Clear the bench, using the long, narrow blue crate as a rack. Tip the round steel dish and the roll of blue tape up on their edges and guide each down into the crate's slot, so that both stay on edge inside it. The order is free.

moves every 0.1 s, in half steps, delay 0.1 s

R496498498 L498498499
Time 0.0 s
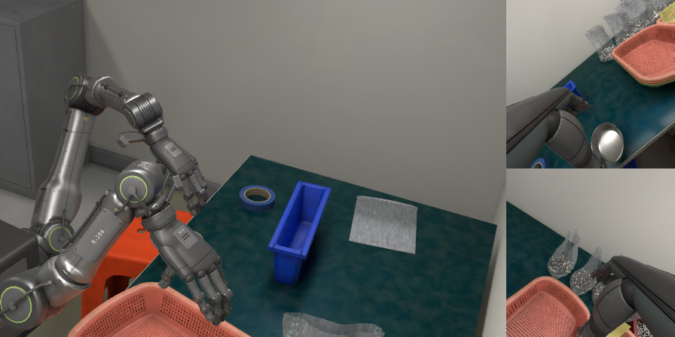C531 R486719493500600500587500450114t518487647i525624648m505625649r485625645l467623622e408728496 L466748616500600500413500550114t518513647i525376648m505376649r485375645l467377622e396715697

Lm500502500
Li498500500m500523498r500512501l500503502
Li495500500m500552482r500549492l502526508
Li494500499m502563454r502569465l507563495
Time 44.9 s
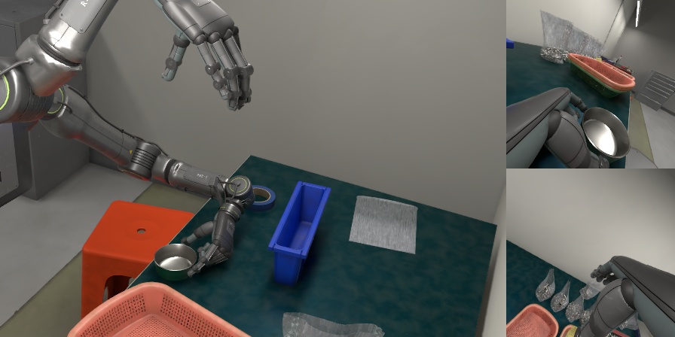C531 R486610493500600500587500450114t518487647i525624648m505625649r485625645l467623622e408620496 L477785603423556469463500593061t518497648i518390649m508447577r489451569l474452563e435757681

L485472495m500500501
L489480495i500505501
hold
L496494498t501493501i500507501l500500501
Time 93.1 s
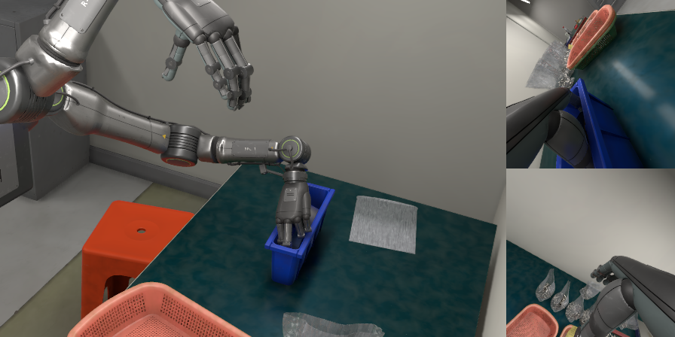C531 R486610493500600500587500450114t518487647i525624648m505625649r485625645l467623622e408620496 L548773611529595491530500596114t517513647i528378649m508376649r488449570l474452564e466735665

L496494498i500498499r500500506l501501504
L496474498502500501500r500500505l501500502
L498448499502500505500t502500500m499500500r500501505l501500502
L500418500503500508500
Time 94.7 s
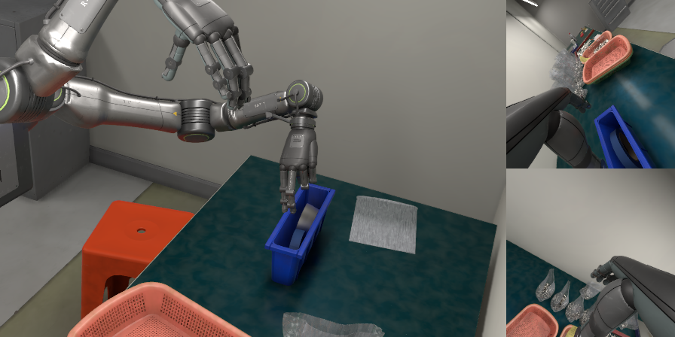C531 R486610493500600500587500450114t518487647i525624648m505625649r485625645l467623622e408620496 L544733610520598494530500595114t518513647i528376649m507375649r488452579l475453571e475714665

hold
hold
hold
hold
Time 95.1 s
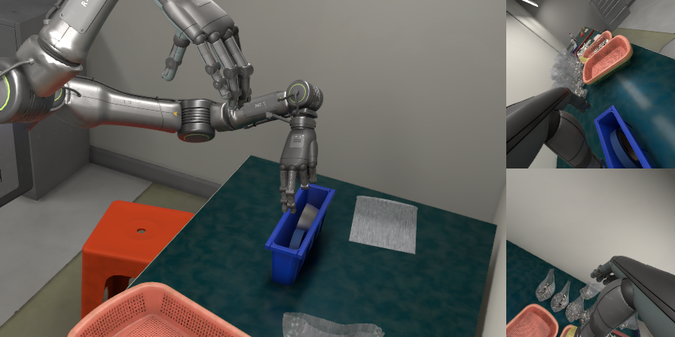C531 R486610493500600500587500450114t518487647i525624648m505625649r485625645l467623622e408620496 L544733610520598494530500595114t518513647i528377649m507375649r488452579l475453571e475714665

hold
hold
hold
hold
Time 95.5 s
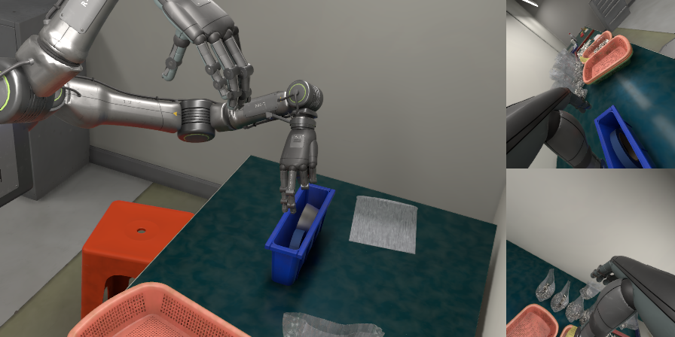C531 R486610493500600500587500450114t518487647i525624648m505625649r485625645l467623622e408620496 L544733610520598494530500595114t518513647i528377649m507375649r488452579l475453571e475714665

done
